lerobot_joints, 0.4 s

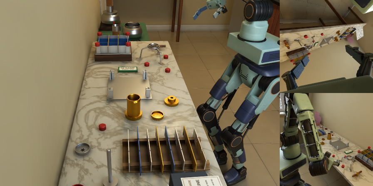R joints 96 25 -5 124 45 86 41, 175 -265 244, 78 43 -45, -33 90 29, 138. Torso joints 387. Base. Camera 1083 1108 704, -30 -80 -53, -94 34 1
{"j1.pos": 96.3, "j2.pos": 25.4, "j3.pos": -5.1, "j4.pos": 123.9, "j5.pos": 44.7, "j6.pos": 85.9, "j7.pos": 41.1, "grip.pos": 100, "t1.pos": 387.2, "forward.pos": 0.0, "left.pos": 0.0, "turn_left.pos": 0.0}

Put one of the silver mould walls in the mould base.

{"j1.pos": 96.2, "j2.pos": 25.3, "j3.pos": -5.1, "j4.pos": 123.9, "j5.pos": 44.7, "j6.pos": 85.9, "j7.pos": 41.2, "grip.pos": 100, "t1.pos": 387.2, "forward.pos": 48.7, "left.pos": 56.0, "turn_left.pos": -4.9}
